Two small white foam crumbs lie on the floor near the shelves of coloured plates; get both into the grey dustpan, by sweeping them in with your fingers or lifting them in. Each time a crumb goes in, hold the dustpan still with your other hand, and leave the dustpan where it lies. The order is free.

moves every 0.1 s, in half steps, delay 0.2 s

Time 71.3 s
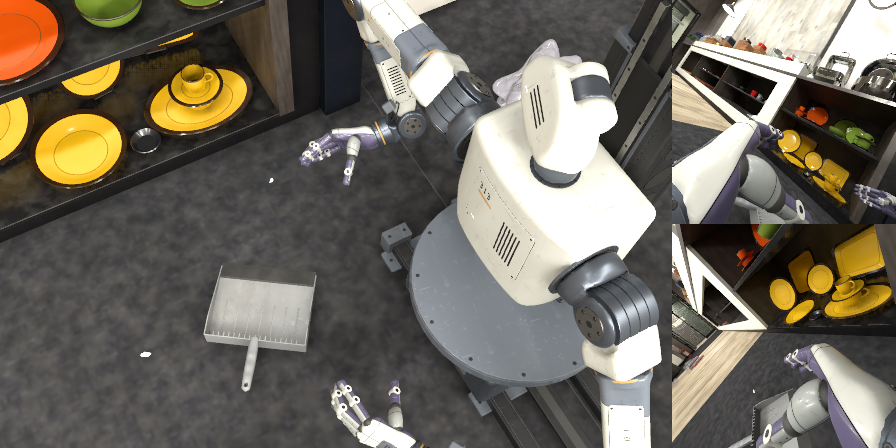C561 R492856484448528419418510556096t515488623i521606624m504606625r487607622l472604602e513773538 L514849357476512596589542517096t515512623i521394624m504394625r487393622l472396602e623832308

hold
B500500498
B500499492
B500498483
B500497474
B500496465
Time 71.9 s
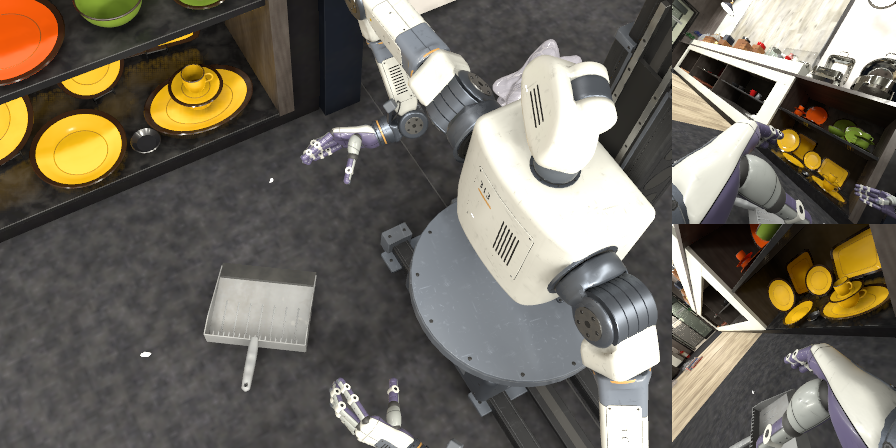C561 R493856486447528420419510557096t515488623i521606624m504606625r487607622l472604602e514773538 L513849358477512597589542516096t515512623i521394624m504394625r487393622l472396602e622832308

B500494457
B501493450
B501492443
B501492437
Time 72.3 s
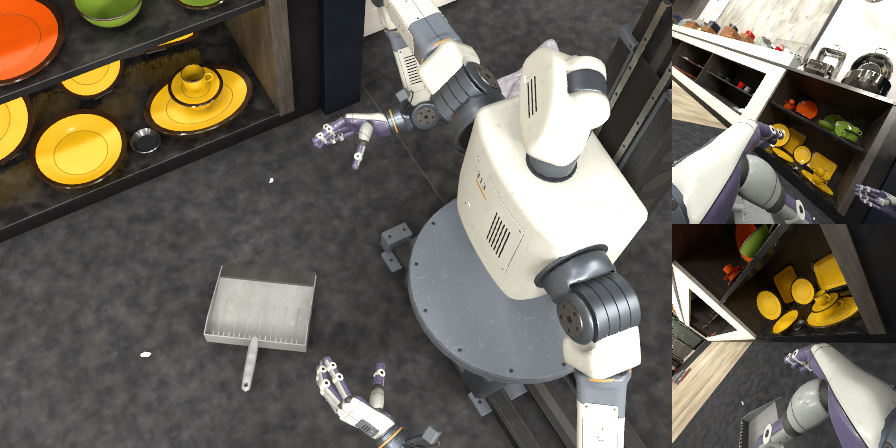C561 R499856498439528426425510565096t515488623i521606624m504606625r487607622l472604602e524773547 L506849369487512599590542507096t515512623i521394624m504394625r487393622l472396602e611832307

B502491430
B502490425
B503489422
B504488418
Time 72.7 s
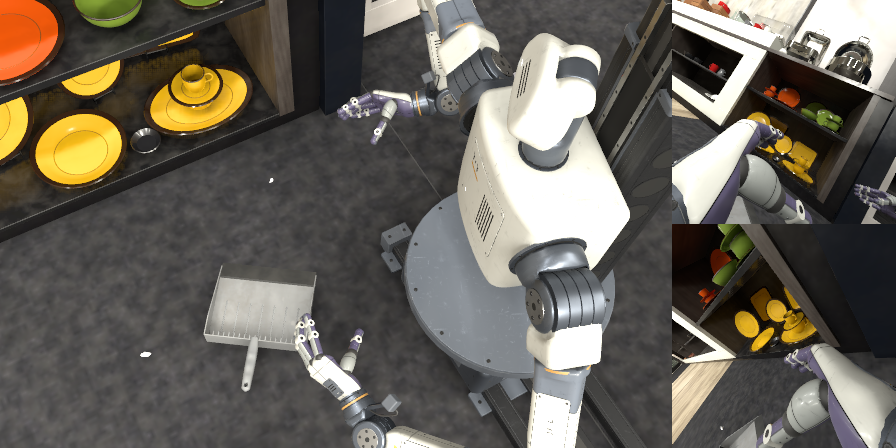C561 R513856518427529438438510578096t515488623i521606624m504606625r487607622l472604602e546773560 L495849389506511599590542490096t515512623i521394624m504394625r487393622l472396602e588832309

B505488415
B506488413
B506489412
B507489413
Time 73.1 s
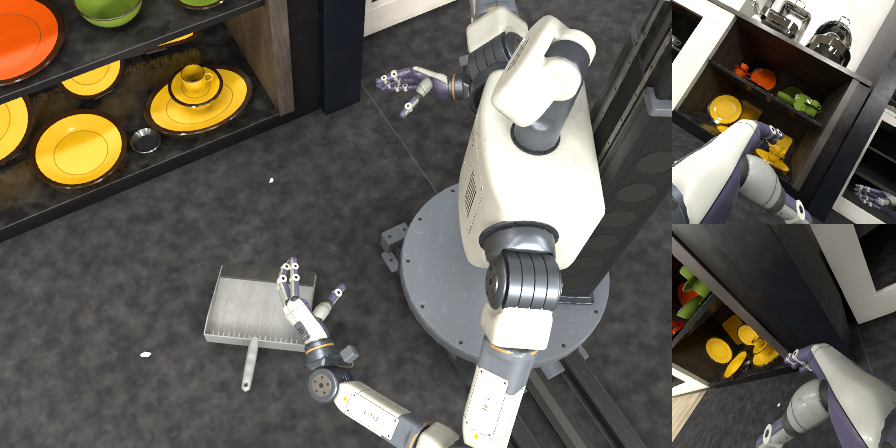C561 R535856538414528457458510590096t515488623i521606624m504606625r487607622l472604602e576773572 L487849418529512595585542469096t515512623i521394624m504394625r487393622l472396602e559832318

B508490414
B508491416
B508492419
B508493422
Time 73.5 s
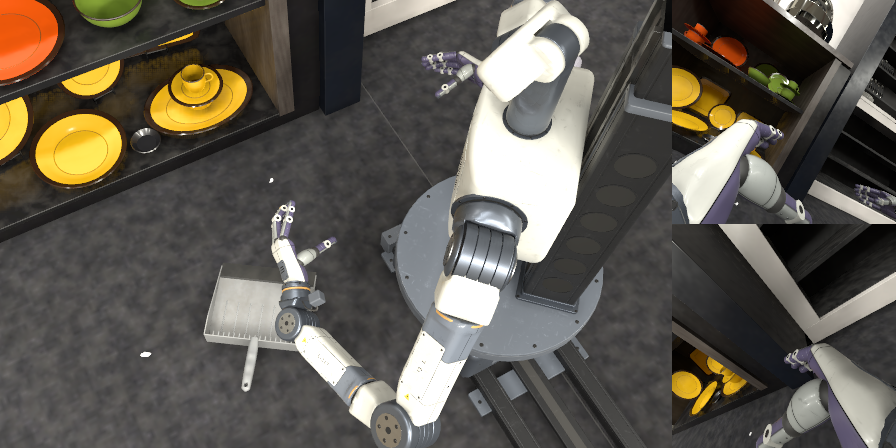C561 R560856553406529480482510598096t515488623i521606624m504606625r487607622l472604602e609773576 L485849449552511585575542449096t515512623i521394624m504394625r487393622l472396602e529832334

B508493428
B507494432
B507495438
B506497446
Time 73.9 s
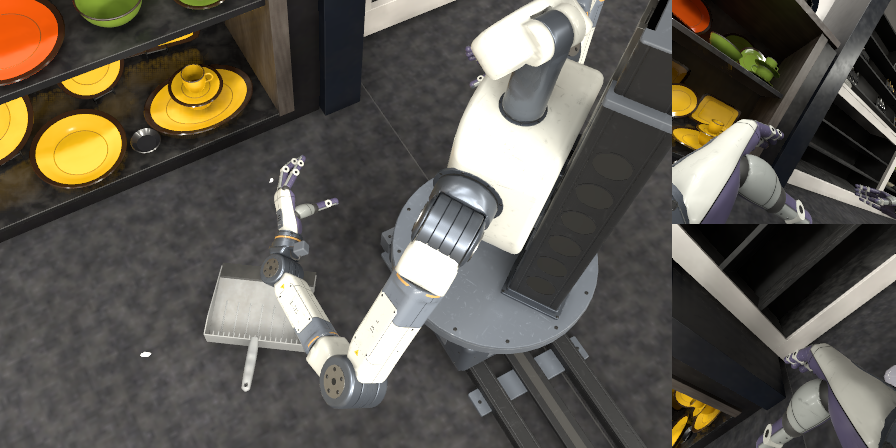C561 R585856561404528501504510599096t515488623i521606624m504606625r487607622l472604602e638773572 L488849475569511571562542434096t515512623i521394624m504394625r487393622l472396602e506832354

B506497453
B504498460
B504498469
B502499477
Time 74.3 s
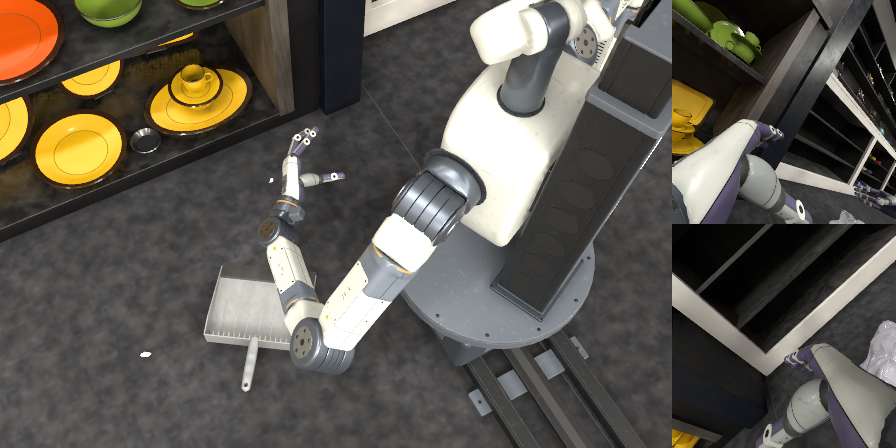C561 R602856562405528516519510598096t515488623i521606624m504606625r487607622l472604602e657773565 L493849492579512560551542425096t515512623i521394624m504394625r487393622l472396602e492832371

B502499486
hold
hold
hold
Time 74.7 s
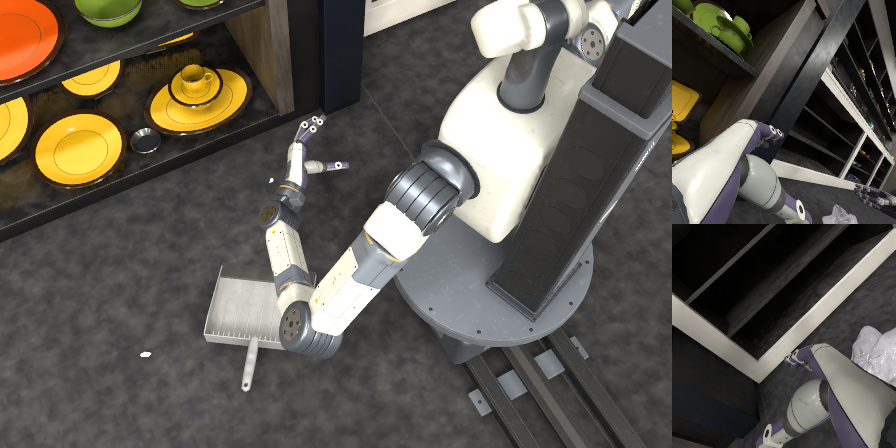C561 R608856562406528521525510596096t515488623i521606624m504606625r487607622l472604602e665773560 L496849498582512555546542422096t515512623i521394624m504394625r487393622l472396602e487832379

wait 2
Lm500502500
Li498500500m500519499r500511501l500502501
Li496500500m500544485r500542494l502524507
Li495500500m502556462r502564467l506554496
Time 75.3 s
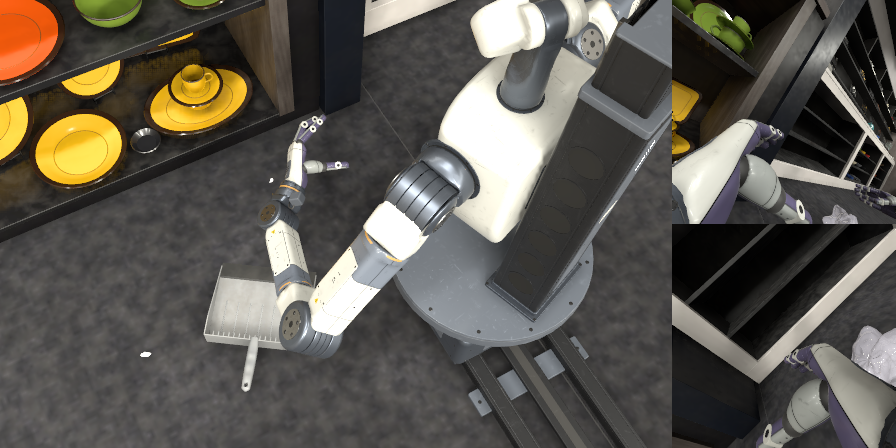C561 R608856562406528521525510596096t515488623i521606624m504606625r487607622l472604602e665773560 L496849498582512556546542422096t515512623i521394624m504395625r487393622l472396602e487832379

Lm502543456r503552448l507562468
Li498500500m502519468r502524454l504539454
Lr501504475l502513465
Lm500501494l500500483
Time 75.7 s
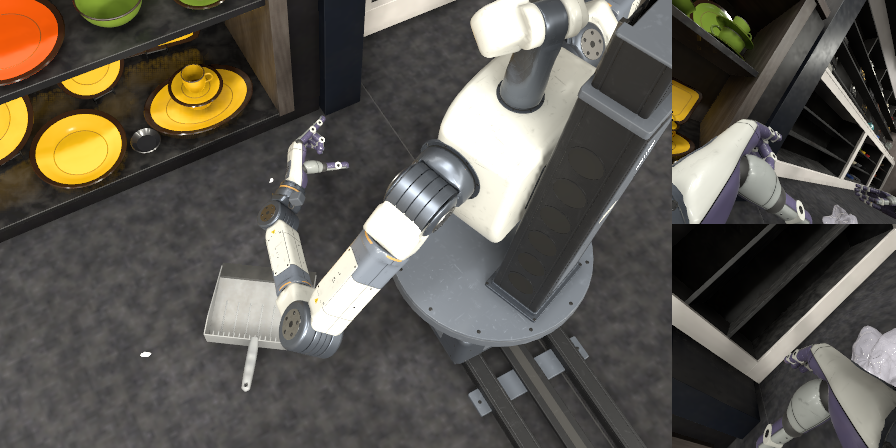C561 R608856562406528521525510596096t515488623i521606624m504606625r487607622l472604602e665773560 L496849498582512556546542422072t515512623i516396624m506455586r490459582l478458588e487832379

Lm500500495r500500498
Rm500498500 Lr500500498l500499496
Ri498500500m500481499r500489501l500498501 Ll501500498
Ri496500500m500456485r500458494l502476507 Ll501500499
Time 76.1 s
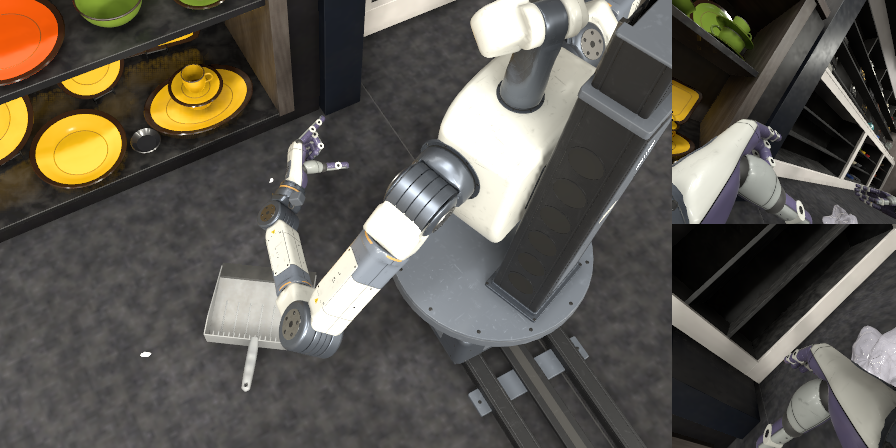C561 R608856562406528521525510596096t515488623i521606624m504606625r487607622l472604602e665773560 L496849498582512556546542422072t515512623i516395624m506457575r490460567l478462561e487832379

Ri495500500m502444462r502436467l506446496
Rm502457456r503448447l507438468
Ri498500500m502481468r502476454l504461454
Rr501496475l501488464
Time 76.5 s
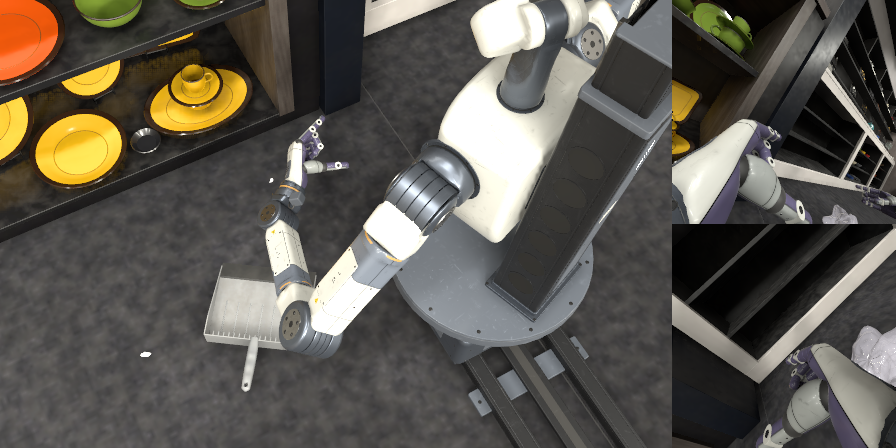C561 R608856562406528521525510596077t515488623i517605624m505553601r488551604l476565606e665773560 L496849498582512556546542422072t515512623i516395624m506456574r490460566l479461560e487832379

Rm500499494r500500493l500500483
Rt500501500i499499500m500500495r500500497l501500495 Lt500499500i500501500
R486512495498496500500t500511501i499489501l501500497 L483504508496492501500t500488501i499511501
R466528486495490503500t500512501 L459508518492480500500
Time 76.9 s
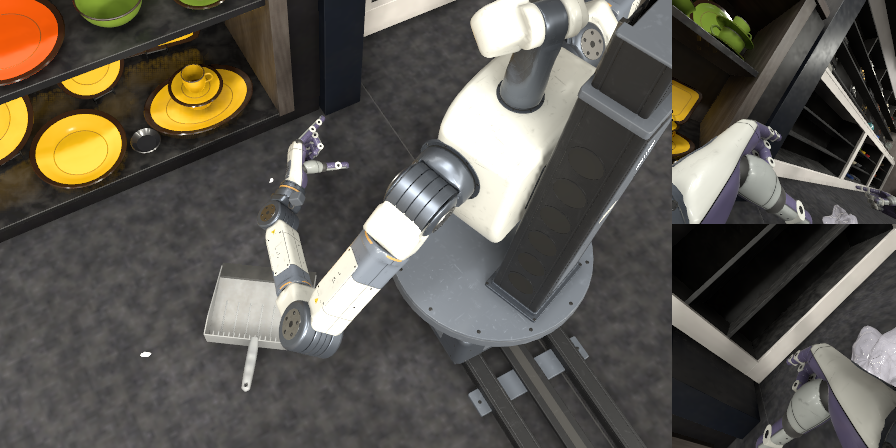C561 R608856562406528521525510596072t515488623i516605624m506543577r490540568l478539562e665773560 L496849498582512556546542422072t515512623i516395624m506456574r490460566l479461560e487832379

R445544476491482506500t500515501i500485501 L436512526487470499500t500487500i500515496
R431548472489478507500t500513500i500487500 L425514529484466500500t500489494i500514489
R422550468491476506500t500513500i500487500 L414516527483462498500t500487486i501515483
R415548465491474506500t500513500i500488500 L404516521483458498500t501488484i501511487
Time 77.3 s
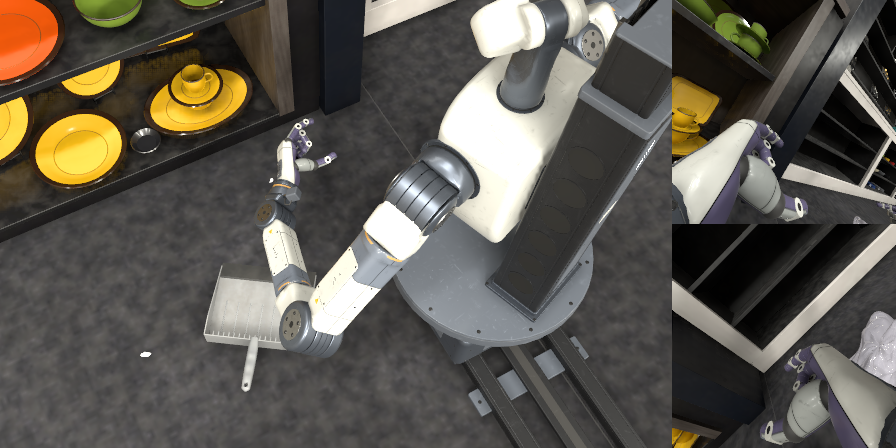C561 R600862558404526512516514598050t515502624i515591625m506544574r490540567l479539560e668778557 L487851502574515566557538427050t515498624i515411623m506456574r490460566l479461560e487832379

R410546460493472506500t500512500i500488500 L400518514483456496500t501490488i502510493
R406542461495472503500t500510500i500488500 L399518508483454496500t501493496i500499500
R406538459497472503500t500509500i500489500 L397516500484454494500t500492497i501505498m500500498r500499499l500499499
R404534460499470502500t500509500i500495500 L397516492484454494500t500495499i500503500m501500500r500499500l500499500
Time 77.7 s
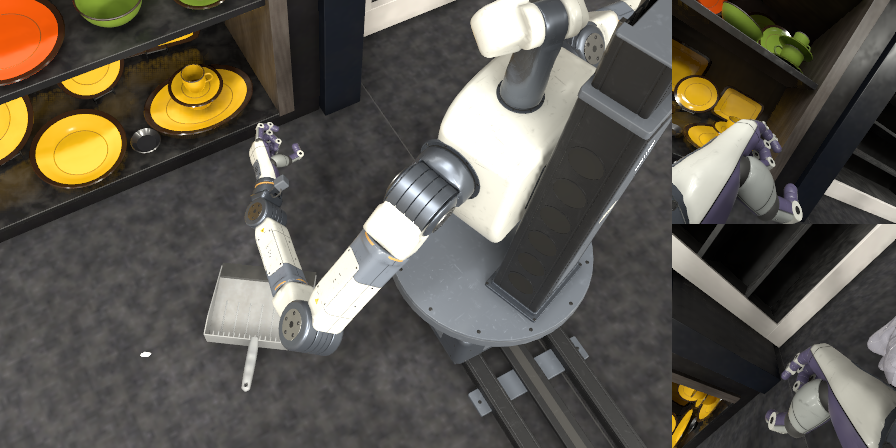C561 R583871550403522494499520598027t515517624i515575625m506544574r490540567l479539560e673791548 L467855506554523581576529441027t516483608i517426608m506456574r490460566l479461560e487832380

R401528458500470502500t500499500 L397514484484454494500m500500501
R399526459502468501500t501510498i502487497m500500499r500500498l500500498 L400516477486454493500m500500501r500500501l500500501
R401522458502468500500t500501500i500499500m501500500r500500499l500500499 L404514470486454493500t500498499i501505498r500501500l500501500
R399518457504468499500t501513497i502489497m500500499r500500498l500500498 L407516463487454491500t501490497i502512495m500500497r500500497l500500498
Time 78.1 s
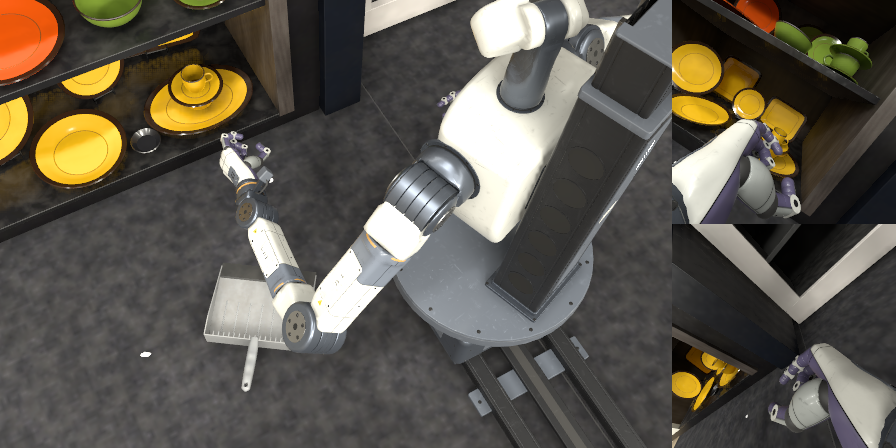C561 R564878542405519476479520596017t515524624i515568625m506544574r490540567l479539560e670806542 L446858505528530591592520465020t516478607i517429608m506456574r490459566l479460559e488834380

R399514457506470499500t499498501i499504501m500500501r500500501l500500501 L407514455487452491500t500498499i500503499m500500499r500500499l500500499e520516507
R396512455508470500500t499498501i499504501 L410516450489452490500t500502501i499496502m500500501r500500501l501500500e519518512
R401510456510468498500 L416514442490452492500m500500502r500500502
R398504455510468498500 L421514437489454490500
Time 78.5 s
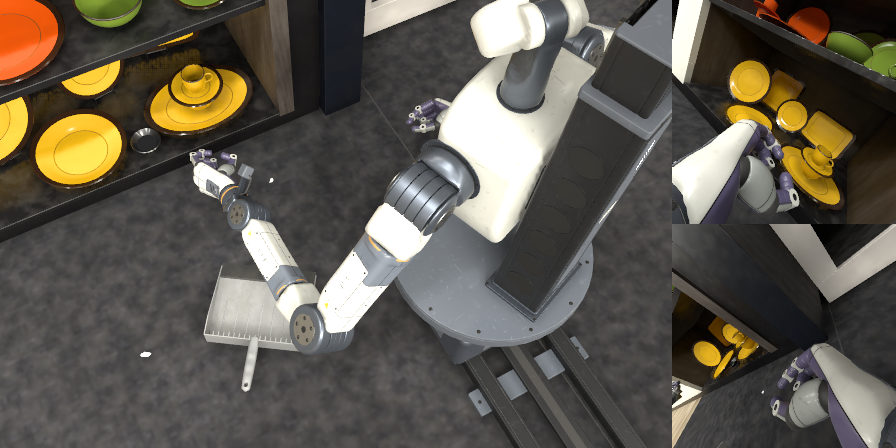C561 R544881533412520457460517590007t516531623i516561624m506543574r490540565l478539559e662819540 L426861497501537593599512494011t517472605i518436605m506456573r490460565l478461558e492837381

R399500457512468497500 L425514430489452490500
R396498455514468497500 L429512427491452490500e518514516
R396494455517466496500 L437514421491452490500e518514516
R398490455519466495500 L440514416491452490500e514512515
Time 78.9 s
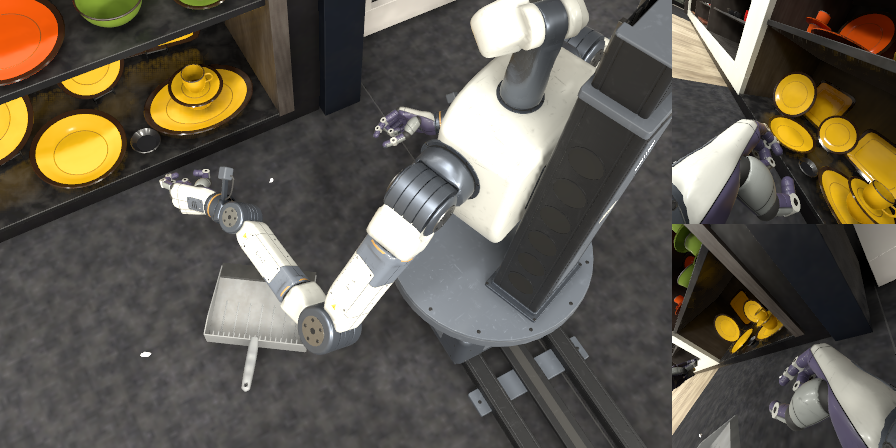C561 R525882523423525441441511580013t515527625i515566625m506544575r490540566l478539560e649830541 L409864484475544586597506525018t517477607i517430608m506456574r490460566l479461559e495840384

R401488456521468495500 L450516411493452487500
R401484458523470494500 L455514408493450487500
R406480459523470494500 L465514406493452487500
R409476463525470494500 L470514402493452487500e510510514
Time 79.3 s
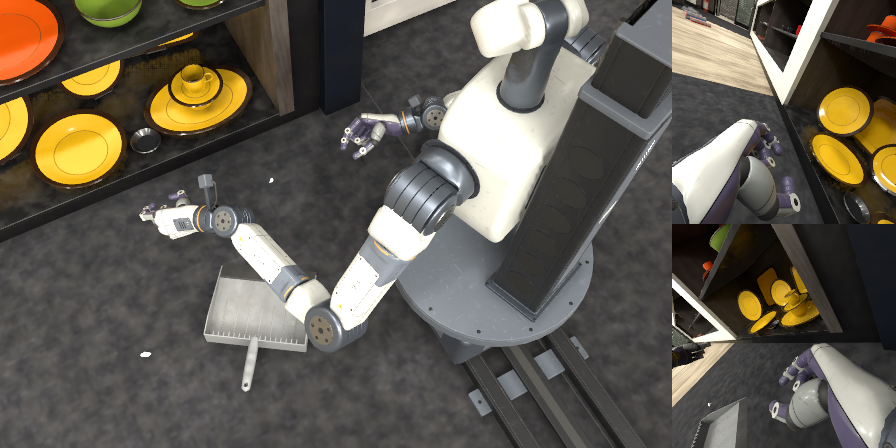C561 R505881513439535429425504566013t515527625i515566625m506544575r490540566l478539560e632837543 L397867466453551572584501554018t517477607i517430608m506456574r490460566l479461559e498842386

R413474466527472493500 L478516400493450487500e507508513
R418472467529474493500 L484514399493450489500e507508513
R420470468529476493500 L494514399493450487500e510508514
R425466471531476492500 L502512399495450487500e508508515
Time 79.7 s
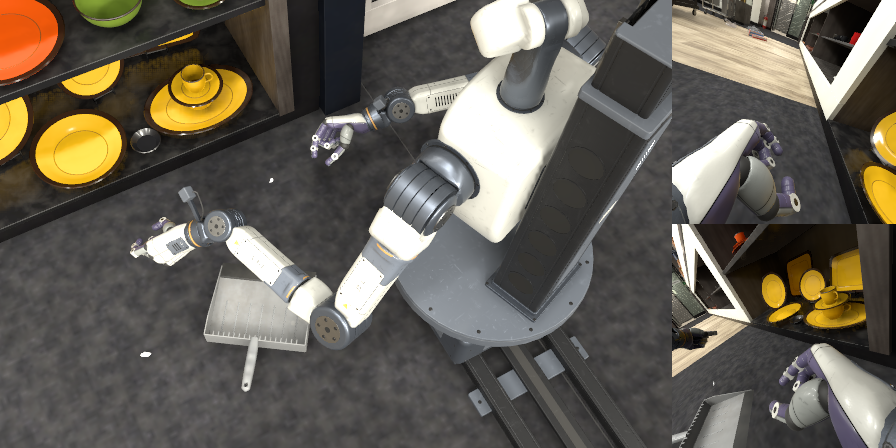C561 R488877506456550426413497550013t515527625i515566625m506544575r490540566l478539560e613841542 L391870446437559551561498579018t517477607i517430608m506456574r490460566l479461559e501844389

R430464474531478492500 L510510399495448487500e508506515
R437464478529482493500 L517510399495450487500e506506515
R446466480527484493500 L524510406495452487500e505506513
R451466483526486496500 L528510411495452487500e503506512
